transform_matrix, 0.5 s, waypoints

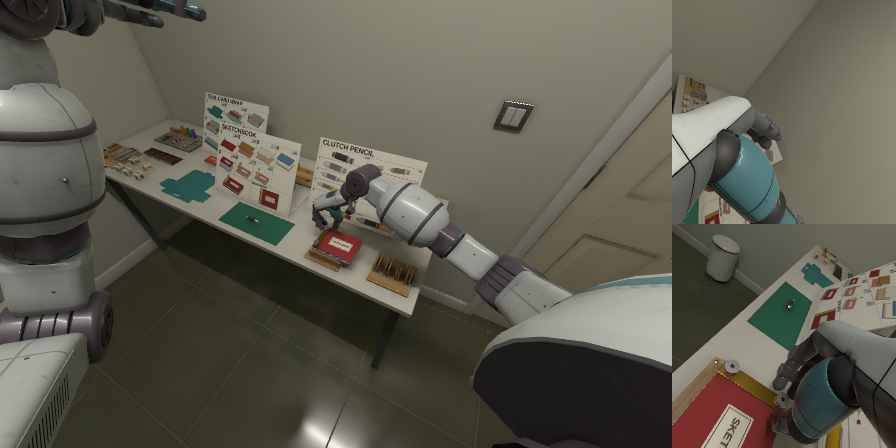R 703 -245 83, 0 -2 -100, 74 68 -1, 22, tips 21 37 153, 34 80 155, 9 79 154. L 716 18 692, 47 -83 -30, -86 -51 4, 119, tips 21 14 152, 30 -130 154, 6 -130 154. Base. Head -22 46. Camera 103 -31 749, 64 -26 -72, -38 -93 0
right matrix: -0.677 0.736 0.003 0.703 0.736 0.677 -0.024 -0.245 -0.020 -0.014 -1.000 0.083; gripper: 0.022; thumb: 0.021 0.037 0.153; index: 0.034 0.080 0.155; middle: 0.009 0.079 0.154
left matrix: 0.189 -0.860 0.473 0.716 -0.242 -0.508 -0.827 0.018 0.952 0.042 -0.304 0.692; gripper: 0.119; thumb: 0.021 0.014 0.152; index: 0.030 -0.130 0.154; middle: 0.006 -0.130 0.154
base: 0.000 0.000 0.000
head: -0.386 0.803

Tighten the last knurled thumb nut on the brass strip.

right matrix: -0.991 -0.132 0.002 0.704 -0.132 0.991 -0.004 -0.244 -0.001 -0.004 -1.000 0.083
left matrix: 0.189 -0.861 0.473 0.717 -0.241 -0.507 -0.827 0.018 0.952 0.042 -0.303 0.692
head: -0.388 0.803
